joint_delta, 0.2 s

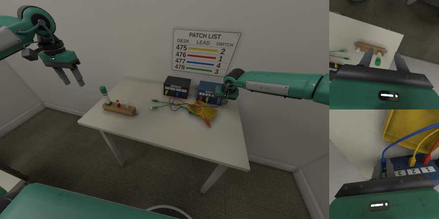R joints 103 30 -118 80 -92 60 -122, 756 -210 54, 33 -4 -94, 10 99 0, 12. L joints 130 73 -110 103 -75 104 -151, 502 471 264, 0 -1 -100, 0 100 -1, 59. Torso joints 515. Camera 136 17 531, 71 14 -69, 19 -98 0

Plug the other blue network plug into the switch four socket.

R494491501480498496491488 L500499500499500500500500
